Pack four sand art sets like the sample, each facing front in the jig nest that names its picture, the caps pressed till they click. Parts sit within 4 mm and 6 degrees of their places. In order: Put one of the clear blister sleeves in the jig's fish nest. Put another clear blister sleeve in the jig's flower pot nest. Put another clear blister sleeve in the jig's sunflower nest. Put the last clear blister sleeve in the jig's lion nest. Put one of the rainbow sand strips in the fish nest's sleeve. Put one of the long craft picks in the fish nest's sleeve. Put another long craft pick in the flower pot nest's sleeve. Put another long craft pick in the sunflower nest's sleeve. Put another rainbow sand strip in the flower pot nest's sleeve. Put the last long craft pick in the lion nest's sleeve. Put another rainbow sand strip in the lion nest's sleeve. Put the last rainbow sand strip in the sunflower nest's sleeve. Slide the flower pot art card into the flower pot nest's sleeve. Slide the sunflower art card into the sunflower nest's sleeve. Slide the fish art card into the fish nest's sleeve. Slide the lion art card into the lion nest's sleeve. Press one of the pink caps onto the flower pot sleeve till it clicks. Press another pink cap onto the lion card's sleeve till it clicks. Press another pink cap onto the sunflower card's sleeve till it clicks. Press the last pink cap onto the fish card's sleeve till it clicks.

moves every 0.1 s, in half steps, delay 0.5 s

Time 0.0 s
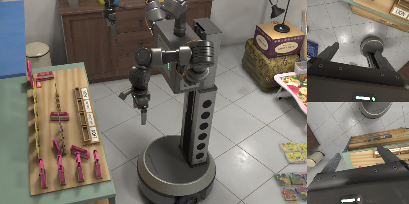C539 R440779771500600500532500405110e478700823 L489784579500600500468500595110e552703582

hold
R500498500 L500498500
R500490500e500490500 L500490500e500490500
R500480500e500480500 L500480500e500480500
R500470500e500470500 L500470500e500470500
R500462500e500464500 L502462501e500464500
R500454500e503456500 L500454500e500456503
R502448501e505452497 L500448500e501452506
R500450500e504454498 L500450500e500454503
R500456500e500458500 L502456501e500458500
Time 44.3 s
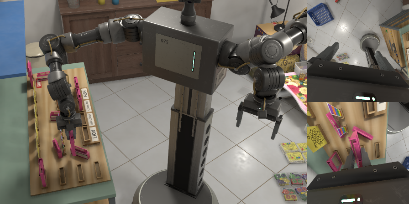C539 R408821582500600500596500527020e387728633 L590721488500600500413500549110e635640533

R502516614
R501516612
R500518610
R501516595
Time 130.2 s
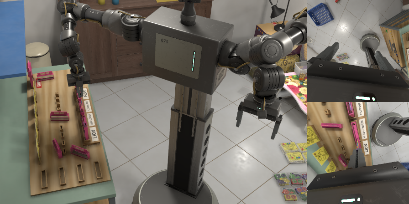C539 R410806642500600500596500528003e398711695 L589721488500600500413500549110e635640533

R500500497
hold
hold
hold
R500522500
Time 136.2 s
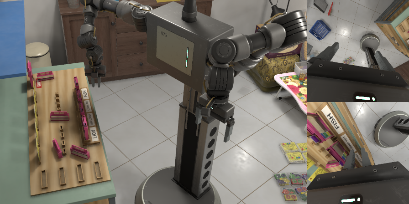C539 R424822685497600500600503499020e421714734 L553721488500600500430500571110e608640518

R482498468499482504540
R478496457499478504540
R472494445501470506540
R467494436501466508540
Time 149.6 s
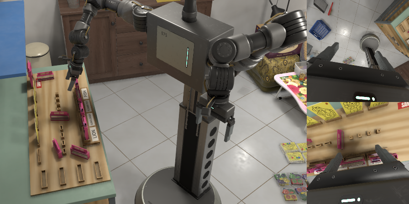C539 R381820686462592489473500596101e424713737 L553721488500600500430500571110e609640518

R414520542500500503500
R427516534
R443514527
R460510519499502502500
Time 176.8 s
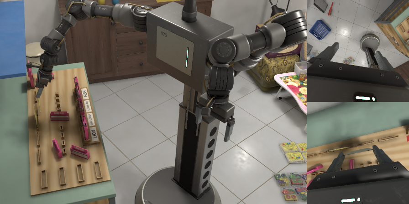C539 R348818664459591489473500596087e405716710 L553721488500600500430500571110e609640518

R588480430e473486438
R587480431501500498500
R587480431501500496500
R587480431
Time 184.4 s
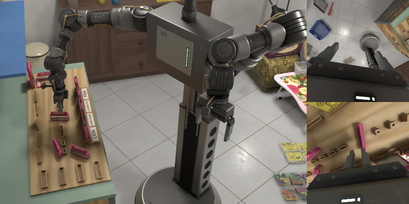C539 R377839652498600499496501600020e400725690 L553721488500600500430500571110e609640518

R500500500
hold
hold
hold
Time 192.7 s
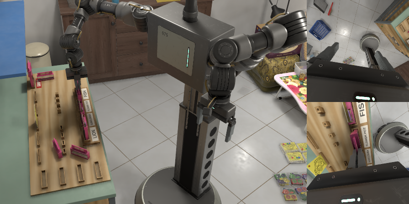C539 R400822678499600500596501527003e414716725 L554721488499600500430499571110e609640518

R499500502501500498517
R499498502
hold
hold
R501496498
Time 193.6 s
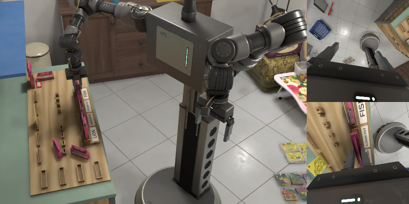C539 R400822679500600500596500527020e414716725 L553721488500600500430500571110e609640518

R503468487500496500500
R505470468500490500500
R508478448500486500500e473496463
R510490429500482500500
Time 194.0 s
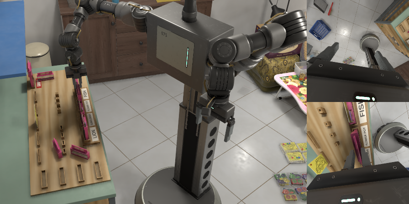C539 R400818678500600501596500527020e415715727 L553721488500600500430500571110e609640518

R510496409500476500500
R517500394501472498500
R516502386500468500500
R516506386500468500500e456508384
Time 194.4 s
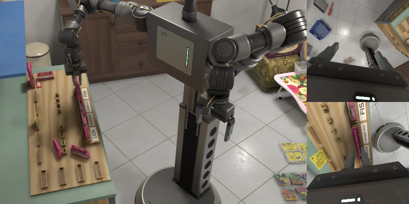C539 R401812673500600500594500533020e413714724 L553721488500600500430500571110e609640518

R516510388500470500500
R518512387500470500500
R518514390500470500500
R518514387500468500500
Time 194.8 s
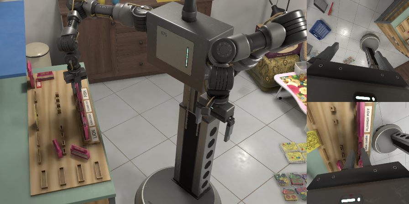C539 R404812652500600500586500551020e403716705 L553721488500600500430500571110e609640518

R516518388500470500500
R516522393500472500500e505516387
R514534401499474502500e512518395
R513548409497474500500
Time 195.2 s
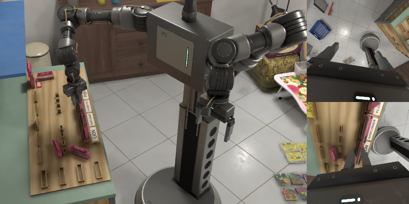C539 R407814628500600501573499569020e397719681 L553721488500600500430500571110e609640518

R512564423498478499500
R509576433500482500500
R507576449499486502500
R505570461499490502500
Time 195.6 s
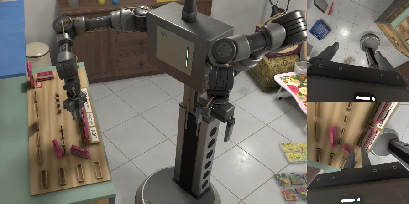C539 R411819606500600501557499582020e398722657 L553721487500600500430500571110e609640518

R503556474499492502500
R502540484
R501520493499498502500
hold
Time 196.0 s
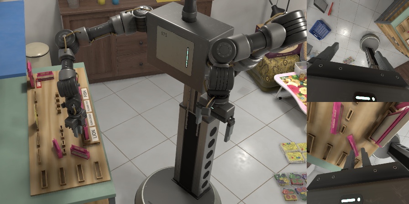C539 R413834591500600501545499589020e403732641 L553721487500600500430500571110e609640518

hold
hold
hold
hold
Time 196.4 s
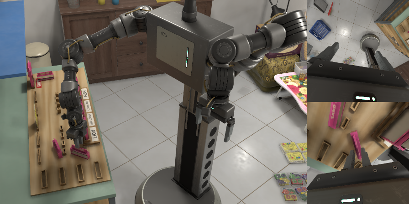C539 R413843587500600501541499591020e407738636 L553721487500600500430500571110e609640518

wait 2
R500514500
R497526500498498499500
R499530502
R500524500
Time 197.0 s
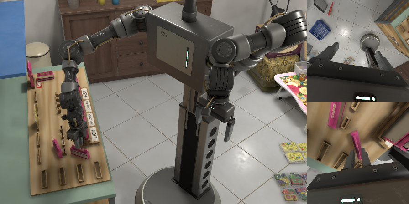C539 R413843587499600501541500591020e407738636 L553721487500600500430500571110e609640518

R501514498
hold
hold
R500500503500500500480
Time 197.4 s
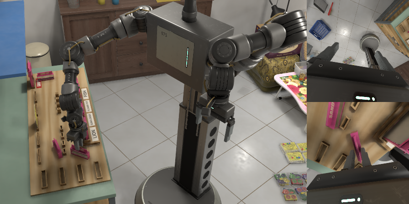C539 R413847587500600500541500591020e408740636 L553721488500600500430500571110e609640518

hold
hold
hold
hold
hold
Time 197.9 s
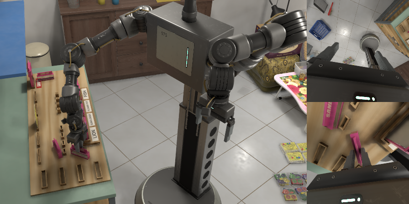C539 R413848587500600500540500591020e409742635 L553721487500600500430500571110e609640518

R500498500
R500494500
R500488500
R499478504500504500500
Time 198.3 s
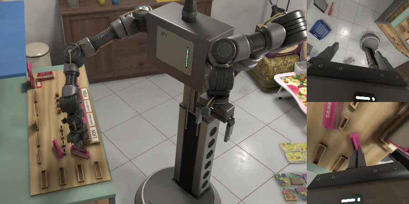C539 R413848587500600500540500591003e409742635 L553721487500600500430500571110e609640518

R499470512500510500500e486474512
R497458520500516500500e480470525
R496452528501522498500e478472534
R496446535501528498500e477472543
R495446539500532500500e477470548
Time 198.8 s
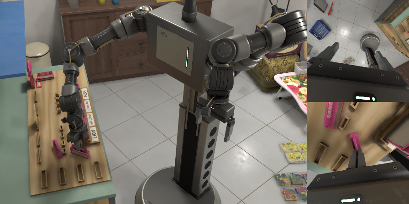C539 R413846587500600500541500591003e408740636 L553721487500600500430500571110e609640518

R495446542500534500500
R495446542500534500500
R497448543501534498500
R495448542501534498500
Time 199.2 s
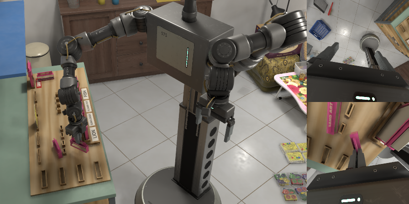C539 R412836593500600500555500584003e403734643 L553721487500600500430500571110e609640518

R495452542501534498500
R495458542500534500500
R495462542500534500500
R496466540501534498500
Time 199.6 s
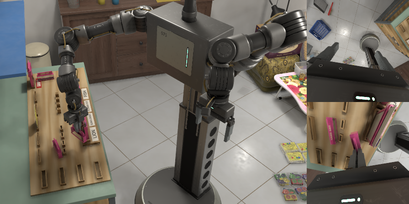C539 R411825602500600500574500568003e399728654 L553721488500600500430500571110e609640518

R497472536501530498500e494470536
R497478530500524500500e495464529
R497484523500518500500e497474520
R499488517500514500500
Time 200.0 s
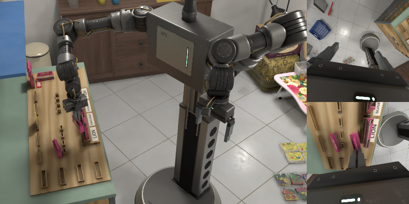C539 R410816610500600500588500547003e397723664 L553721488500600500430500571110e609640518

hold
hold
hold
R500500500
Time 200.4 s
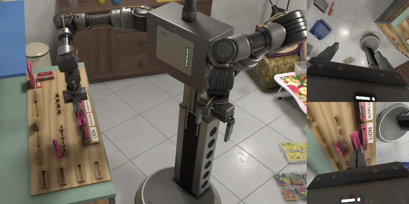C539 R409811617500600500595500530003e396718671 L553721488500600500430500571110e609640518

hold
hold
hold
hold
hold
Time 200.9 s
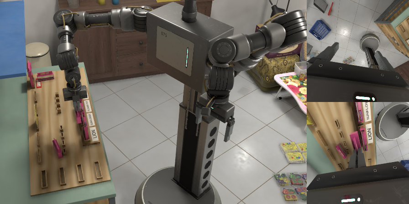C539 R409810618500600500596500527003e396717672 L553721488500600500430500571110e609640518

R509500502
R516500505500502500500
R522500507
R522500507
R522502507
R521506506501500498500
R513518503
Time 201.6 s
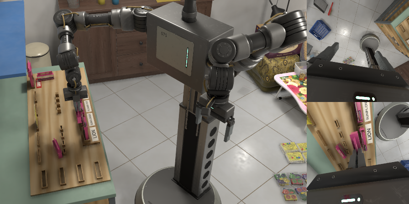C539 R411810618500600500596500527003e396717672 L553721487500600500430500571110e609640518

R504532501
R500534500
R499530502
R499524502
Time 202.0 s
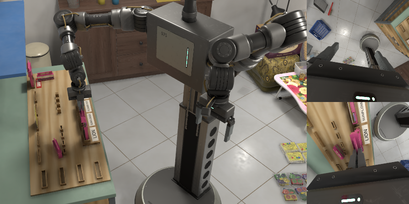C539 R416811620500600500596500526003e396718672 L553721488500600500430500571110e609640518

R502520501
R500512500
R500504500
hold
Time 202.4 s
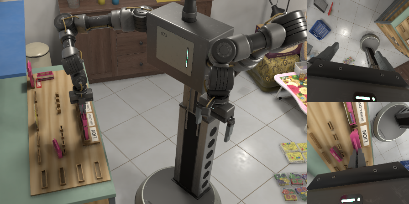C539 R416817620501600501596499526003e397721671 L553721487500600500430500571110e609640518

hold
R500506500
R500514500
R500518500
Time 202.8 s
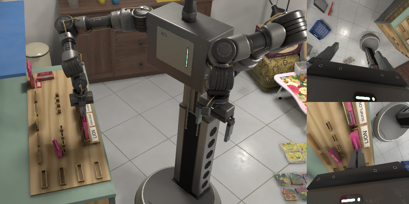C539 R416820620501600500596499526003e397724671 L553721487500600500430500571110e609640518

R500514500
R500516500
R500518500
R500518500500502500500
hold
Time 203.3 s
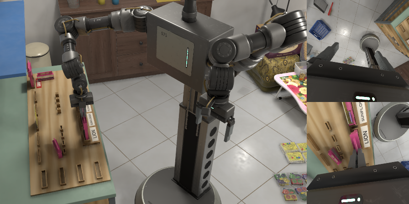C539 R416822620501600500596499526003e397725671 L553721488500600500430500571110e609640518

hold
hold
R499508502
R499500502501500498517
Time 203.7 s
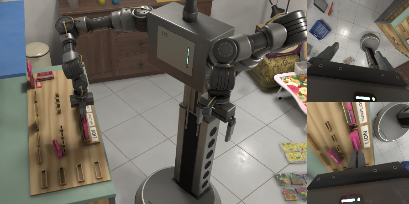C539 R416822620500600500597500526003e397726670 L554721488499600500430500571110e609640518

hold
R500500500500500500500
hold
R502496501
R500488500
R500478500e497480500
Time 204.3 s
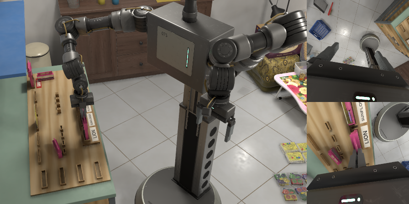C539 R416822620500600500597500526005e397726670 L553721488500600500430500571110e609641518

R500474500
R498474499
R489474491500498500500
R478476483500496500500
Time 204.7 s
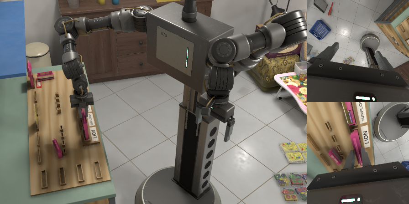C539 R416822620500600500597500526020e397726670 L553721488500600500430500571110e608640518

R467492471500494500500
R456510463500492500500
R446530455500490500500
R437542451500488500500
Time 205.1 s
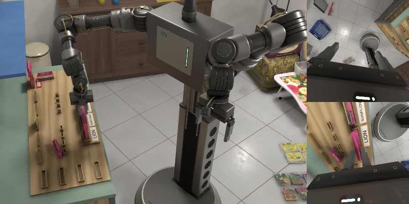C539 R416817620500600500597500526020e397722671 L553721487500600500430500571110e609640518

R437554451500488500500
R440564450500490500500e512528436
R443568453499490502500
R443568453499490502500
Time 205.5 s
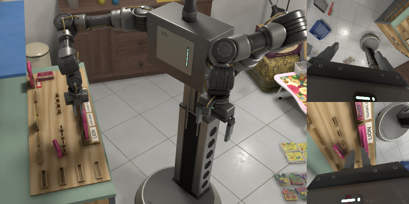C539 R408816613500600500595500531020e397721665 L553721488500600500430500571110e609640518

R450564460499490502500
R459554465500492503500
R469538475500494503500
R478526483
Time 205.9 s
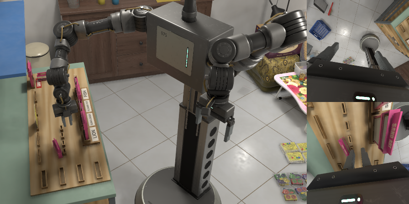C539 R395828603501600501592499538020e399727652 L553721488500600500430500571110e609640518

R487514490499498502500
hold
hold
hold
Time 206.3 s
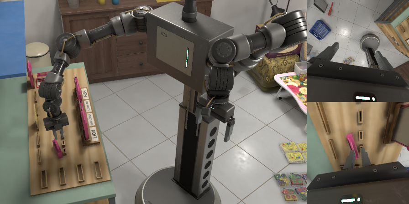C539 R386840595501600501590499544020e405735639 L553721487500600500430500571110e609640518

hold
hold
hold
hold
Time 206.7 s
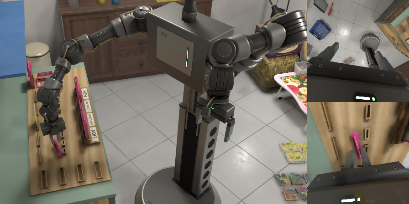C539 R383842593500600500589500545020e406737637 L553721487500600500430500571110e609640518

R500514500
R500528500
R500532500
R500524500500498500500
R501514498
R500506500500500500500
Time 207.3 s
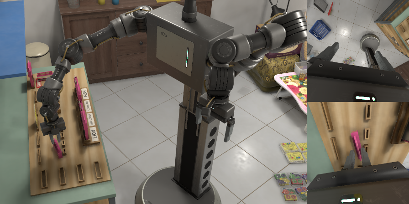C539 R383842593500600500589500545020e406737637 L553721487500600500430500571110e609640518

hold
R500500503500500500480
hold
hold
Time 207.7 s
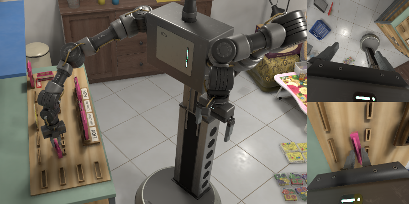C539 R383848593500600500589500546020e409742634 L553721487500600500430500571110e609640518

hold
R500496500
R500484500
R500466500
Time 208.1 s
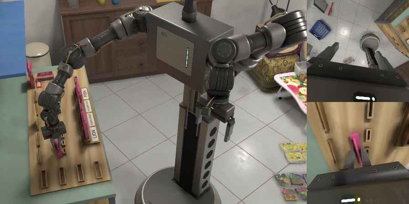C539 R384849593500600500589500546020e409742634 L553721488500600500430500571110e609640518

R500446500
R502430501
R504418514500502500500
R509416530501504498500e470436555
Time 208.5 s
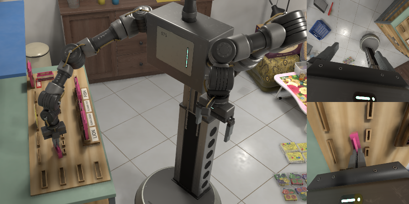C539 R384848593500600501589499546003e409741635 L553721487500600500430500571110e609640518

R516424548501506498500e471442569
R522438566501506498500e474454581
R529458583498508499500e478466600
R532468599498510499500e485478610
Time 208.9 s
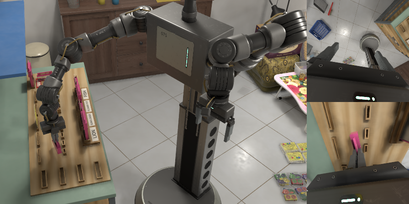C539 R384836593500600500589500546003e403731641 L553721487500600500430500571110e609640518

R534472606501512498500e494484612
R534476606501512498500e500484604
R534476606501512498500
R535474601501510498500
